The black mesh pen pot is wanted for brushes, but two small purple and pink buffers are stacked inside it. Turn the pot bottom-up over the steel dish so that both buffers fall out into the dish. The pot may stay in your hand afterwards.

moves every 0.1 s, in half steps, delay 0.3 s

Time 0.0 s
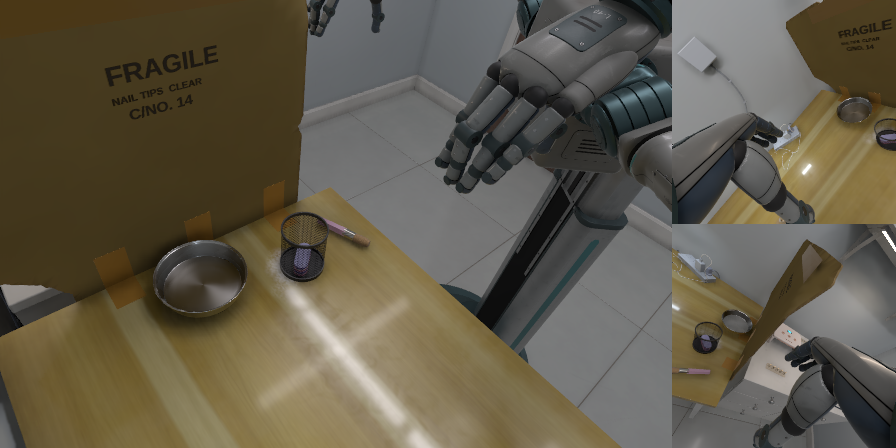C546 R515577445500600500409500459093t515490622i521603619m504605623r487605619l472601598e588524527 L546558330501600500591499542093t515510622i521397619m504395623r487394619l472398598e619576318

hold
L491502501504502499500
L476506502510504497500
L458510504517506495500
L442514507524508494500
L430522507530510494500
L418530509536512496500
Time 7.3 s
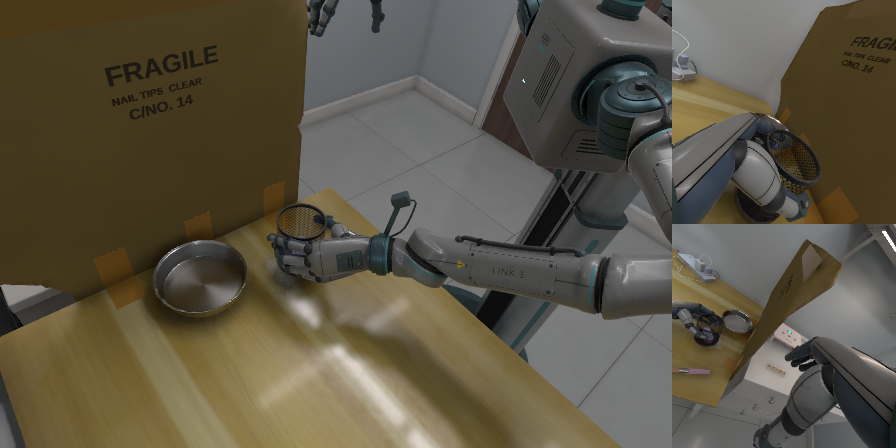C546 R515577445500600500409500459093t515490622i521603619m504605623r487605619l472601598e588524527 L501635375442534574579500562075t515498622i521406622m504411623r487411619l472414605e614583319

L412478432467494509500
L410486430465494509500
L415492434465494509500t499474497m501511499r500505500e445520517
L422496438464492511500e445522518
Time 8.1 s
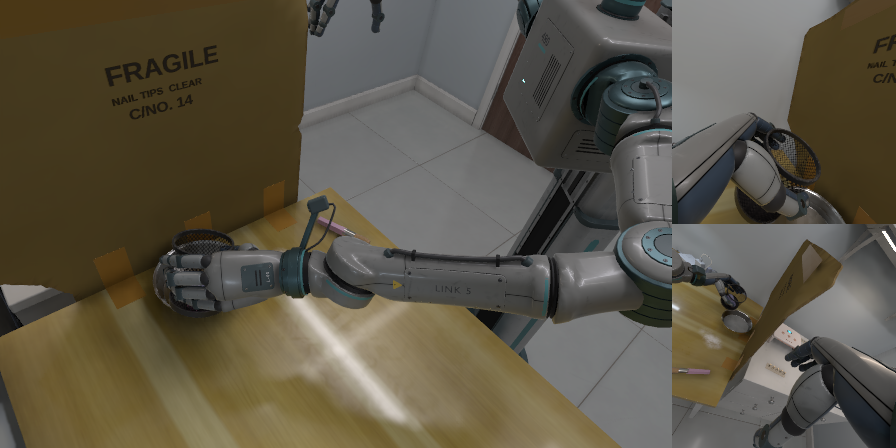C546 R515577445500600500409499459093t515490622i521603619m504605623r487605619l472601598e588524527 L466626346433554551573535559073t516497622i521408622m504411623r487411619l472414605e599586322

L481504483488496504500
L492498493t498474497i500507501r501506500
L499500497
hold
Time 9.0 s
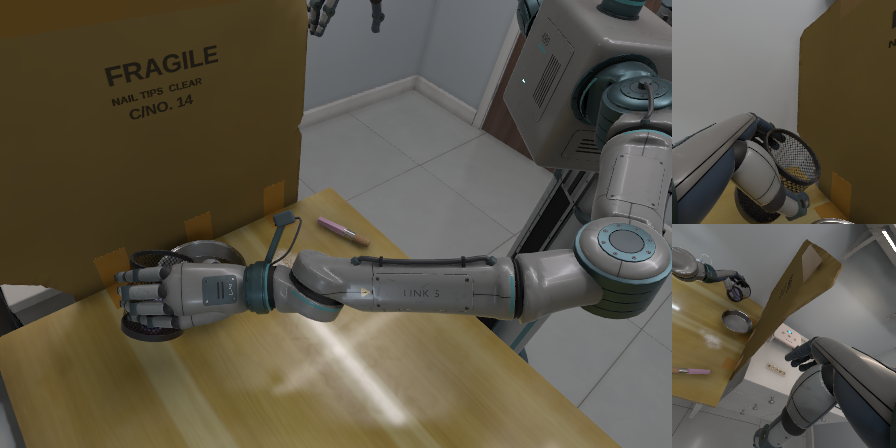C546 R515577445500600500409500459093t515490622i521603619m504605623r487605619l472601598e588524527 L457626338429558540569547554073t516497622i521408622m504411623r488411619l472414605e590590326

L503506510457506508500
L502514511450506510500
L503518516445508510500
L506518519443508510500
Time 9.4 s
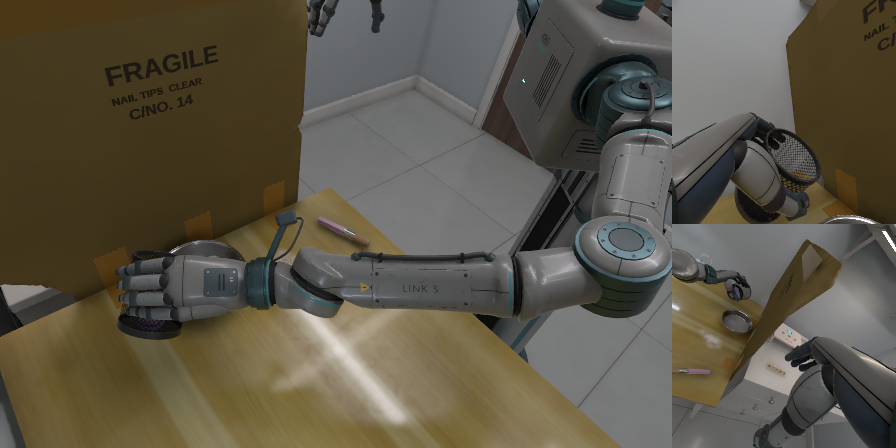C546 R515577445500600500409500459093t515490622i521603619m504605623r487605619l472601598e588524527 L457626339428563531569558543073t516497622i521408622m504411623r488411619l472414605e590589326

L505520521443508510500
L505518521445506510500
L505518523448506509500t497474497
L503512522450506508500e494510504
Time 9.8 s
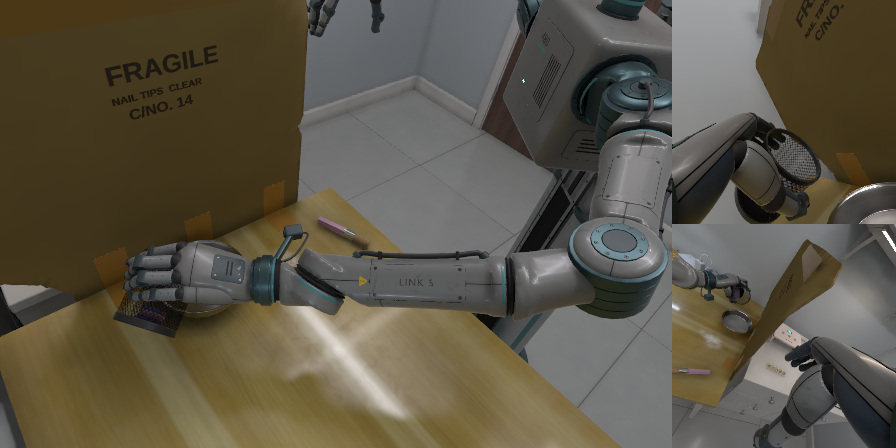C546 R515577445500600500409500459093t515490622i521603619m504605623r487605619l472601598e588524527 L457630341425565509566574512073t516497622i521408622m504411623r488411619l472414605e589590327

L503510520455506507500
L504510518459506507500
L502508518461506507500
L504508518462506506500
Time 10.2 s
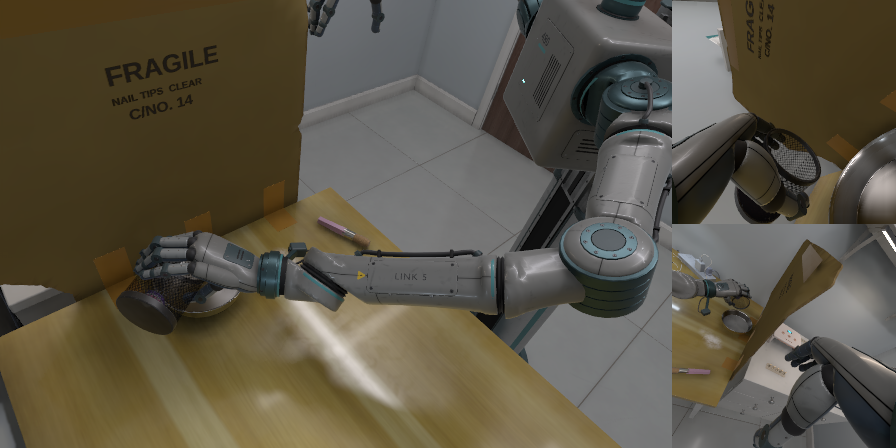C546 R515577445500600500409500459093t515490622i521603619m504605623r487605619l472601598e588524527 L458633345420559487560577478073t515497622i521408622m504411623r488411619l472414605e588591328

L504506518464504506500
L504506518464504506500
L502504518464504506500
L502502518464506506500
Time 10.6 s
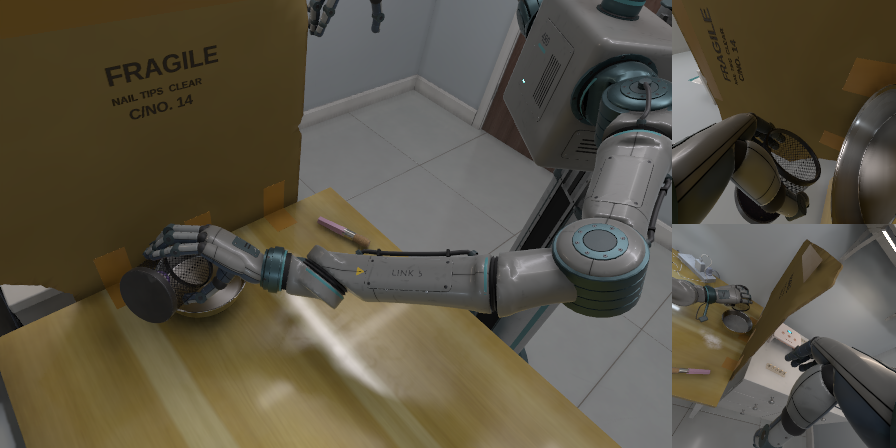C546 R515577445500600500409500459093t515490622i521603619m504605623r487605619l472601598e588524527 L459635348417549474555569453073t515497622i521408622m504411623r488411619l472414605e587592328

L505500517464506506500
L505498517463504508500e502506501
L505496517463504508500
L505494517464504506500
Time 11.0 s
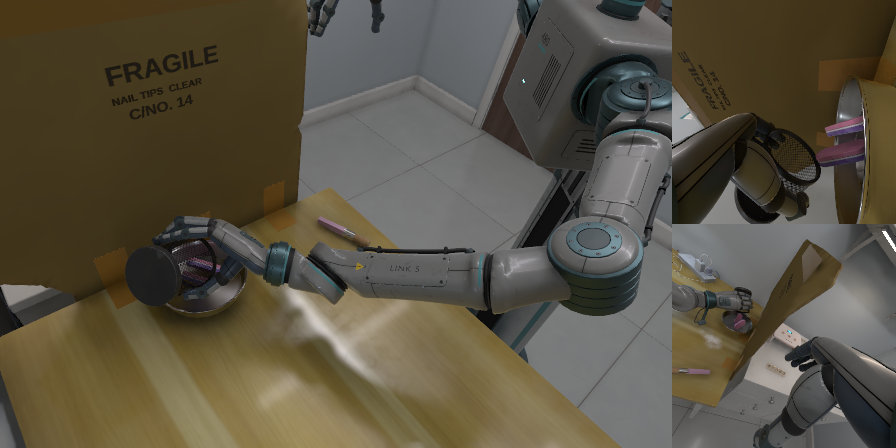C546 R515577445500600500409500459093t515490622i521603619m504605623r487605619l472601598e588524527 L459636352414537466550556434073t515497622i521408622m504411623r488411619l472414605e586592329

L503492514462504506500
L503494514464506506500
L503494514464506506500i501506501r500506501
L504496512464504506500
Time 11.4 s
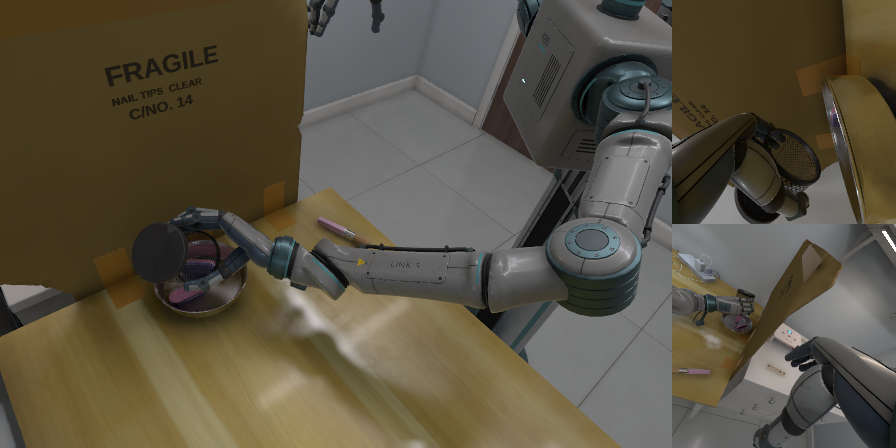C546 R515577445500600500409500459093t515490622i521603619m504605623r487605619l472601598e588524527 L460634355411521461545538419073t515497622i521408622m504411623r488411619l472414605e586593329

L505498510466504505500
L503498510471504504500t498475497r500505500
L502498507475504504500
L502500507480502503500
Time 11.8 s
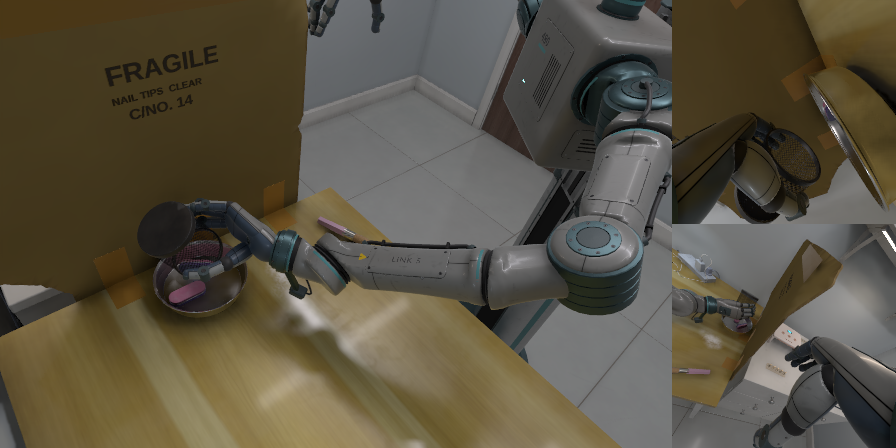C546 R515577445500600500409500459093t515490622i521603619m504605623r487605619l472601598e588524527 L461633358408506460540515410073t515497622i522407622m504411623r488410620l472414605e586592329

L501500504484502503500
L501500503489502502500
L502500501493500502500
L502500501497500501500
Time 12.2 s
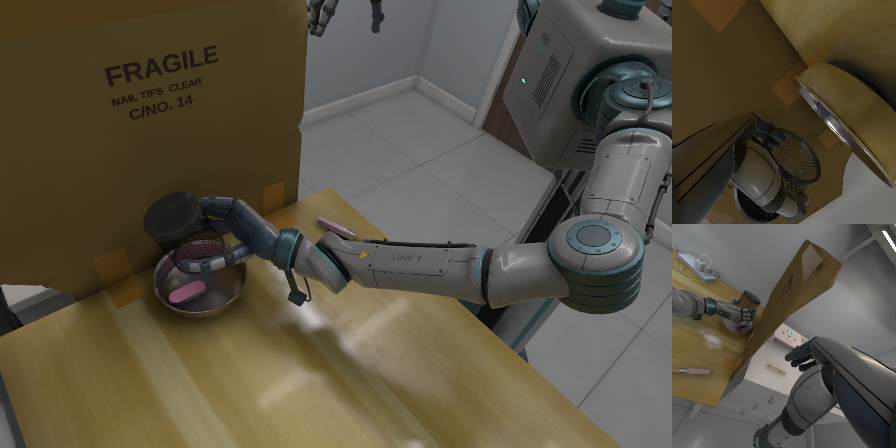C546 R515577445500600500409500459093t515490622i521603619m504605623r487605619l472601598e588524527 L461632360407496462538498407073t515497622i522407622m504410623r488410619l472414605e586591329

hold
hold
L498484495e508504496
L494468487e511498493
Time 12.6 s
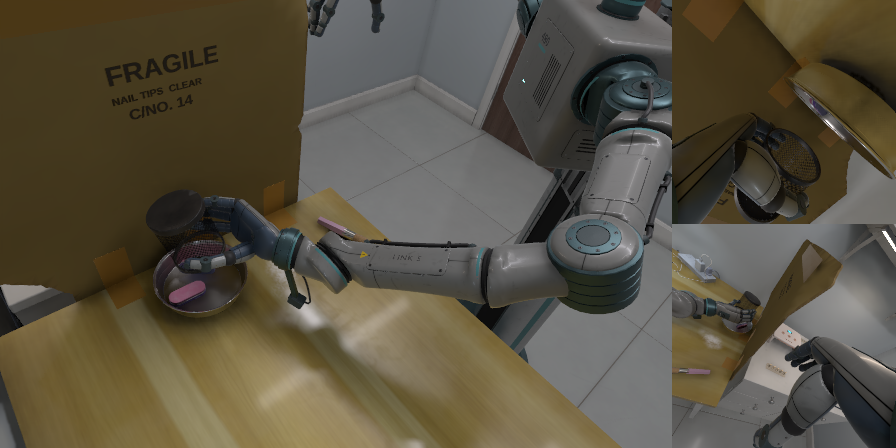C546 R515577445500600500409500459093t515490622i521603619m504605623r487605619l472601598e588524527 L461632361407492464537493407073t515497622i522407622m504410623r488410619l472414605e586591329

L489456473e512486491
L482448462
L478450450
L476460447
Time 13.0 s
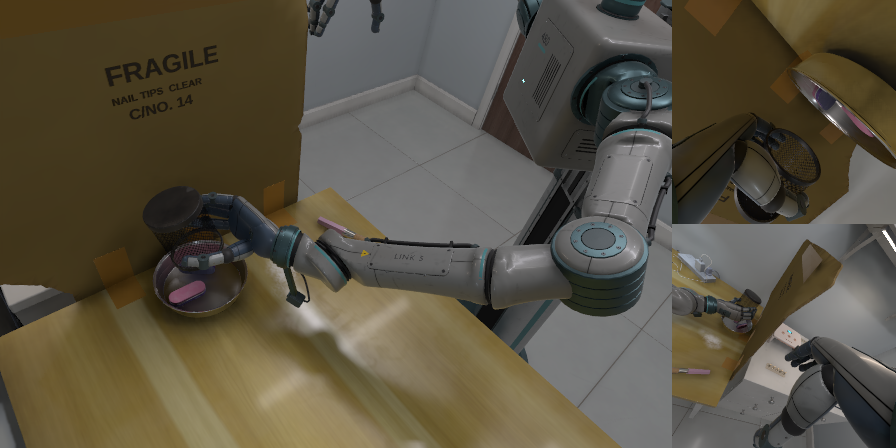C546 R515577445500600500409500459093t515490622i521603619m504605623r487605619l472601598e588524527 L461629359407492464537493407073t515497622i522407622m504410623r488410619l472414605e587591328

L479474452
L485484465
L492492482t499475497i499506501
hold
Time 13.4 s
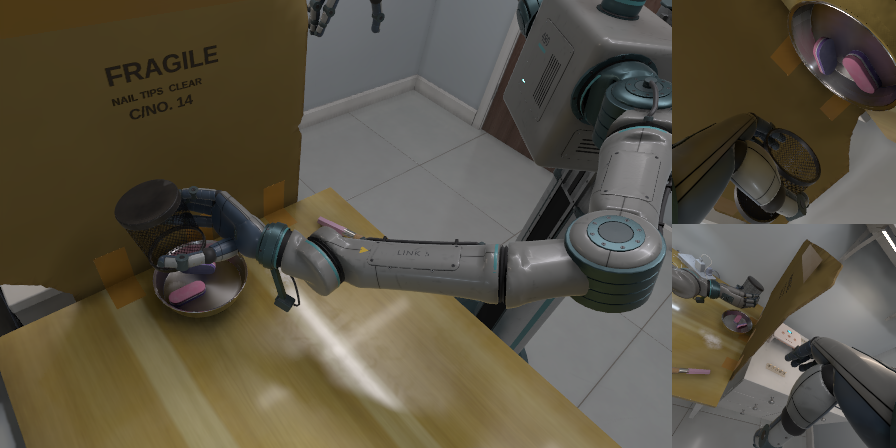C546 R515577445500600500409500459093t515490622i521603619m504605623r487605619l472601598e588524527 L456619349407492464537493407073t515497622i522407622m504410623r488410619l472414605e588587327

hold
hold
hold
hold
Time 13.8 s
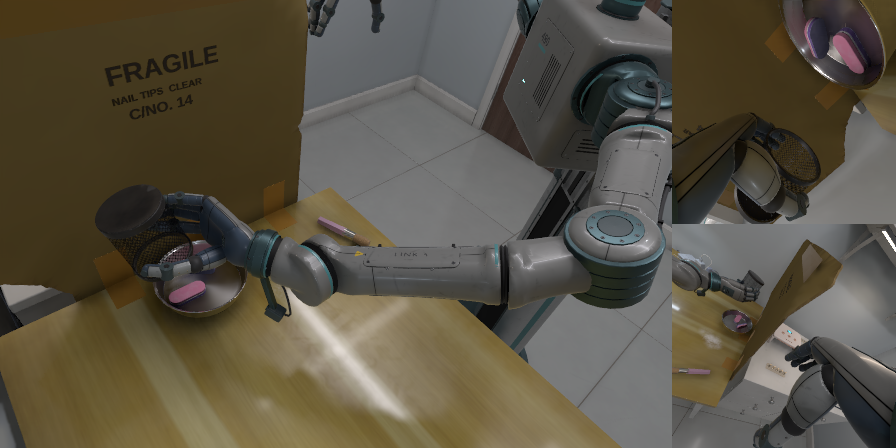C546 R515577445500600500409500459093t515490622i521603619m504605623r487605619l472601598e588524527 L454617345407492464537493407074t515497622i521407622m504410623r488410619l472414605e587586328

hold
hold
hold
hold
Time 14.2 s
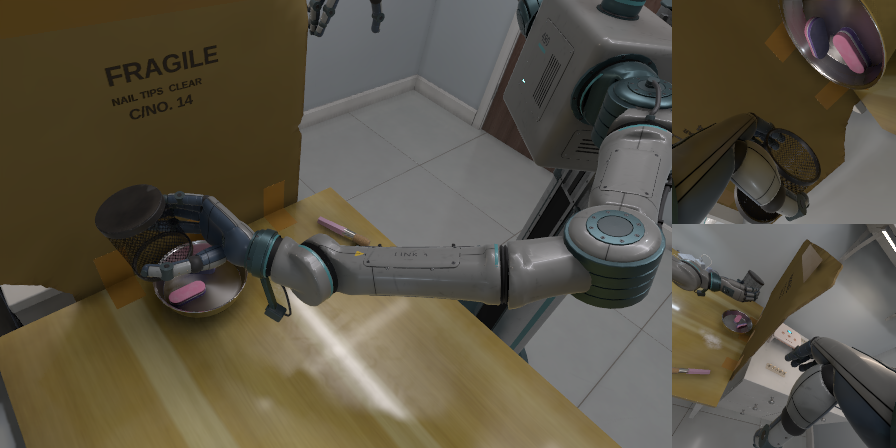C546 R515577445500600500409500459093t515490622i521603619m504605623r487605619l472601598e588524527 L454617345407492464537493407074t515497622i521407622m504410623r488410619l472414605e587586328

hold
hold
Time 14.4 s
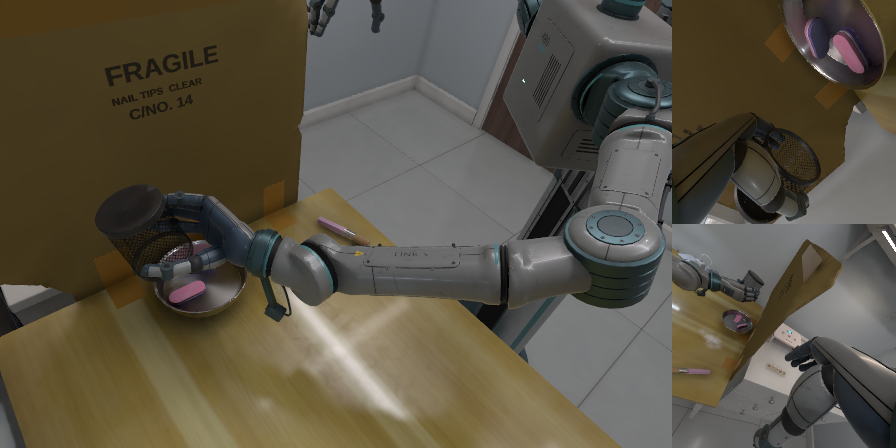C546 R515577445500600500409500459093t515490622i521603619m504605623r487605619l472601598e588524527 L454617345407492464537493407074t515497622i521407622m504410623r488410619l472414605e587586328

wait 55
Lt500475497i500506501m499511500r500506501
hold
hold
Lr500504500
hold
hold
hold
hold
Lt498475497
hold
hold
hold
hold
hold
Lt497475497
hold
hold
hold
hold
hold
hold
hold
hold
hold
hold
hold
hold
hold
hold
hold
hold
hold
hold
hold
hold
hold
hold
hold
hold
hold
hold
hold
hold
hold
hold
hold
hold
Lm501512499r500505500
hold
hold
hold
hold
hold
hold
hold
hold
hold
hold
hold
hold
hold
hold
hold
hold
hold
hold
hold
hold
hold
hold
hold
hold
hold
hold
hold
hold
hold
hold
hold
hold
hold
hold
hold
hold
hold
hold
hold
hold
hold
hold
hold
hold
hold
hold
hold
hold
hold
done
